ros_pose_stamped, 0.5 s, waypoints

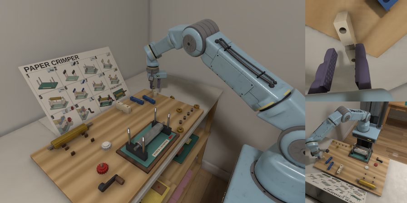R 693 -194 869, 0 0 -100, 71 71 0, 30. Camera 207 479 1277, 50 -69 -52, -81 -59 2
pose: {position: {x: 0.6933, y: -0.1945, z: 0.8690}, orientation: {x: -0.383, y: -0.924, z: 0.000, w: 0.001}}
gripper: {position: 0.0302}

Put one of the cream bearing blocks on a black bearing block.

pose: {position: {x: 0.6918, y: -0.1978, z: 0.8510}, orientation: {x: -0.382, y: -0.924, z: 0.000, w: 0.000}}
